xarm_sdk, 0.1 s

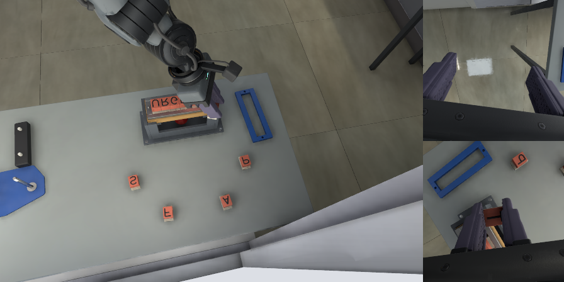R 294 -328 970, 25 34 -91, 81 -59 0, 25. L 505 92 1129, 11 -13 -99, -49 -87 6, 94. Base. Camera 564 -507 1536, -33 22 -92, 45 89 5
right.set_servo_cartesian([293.6, -327.8, 970.5, 179.9, -25.1, 54.2])
right.set_gripper_position(224)
left.set_servo_cartesian([505.4, 91.6, 1129.4, 176.6, -9.1, -28.9])
left.set_gripper_position(850)
base.move(0.0, 0.0, 0.0)

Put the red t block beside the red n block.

right.set_servo_cartesian([268.5, -329.0, 980.4, 179.9, -25.1, 63.7])
right.set_gripper_position(0)
left.set_servo_cartesian([505.8, 91.6, 1129.7, 176.6, -9.1, -28.9])
base.move(0.0, -0.1, 0.0)
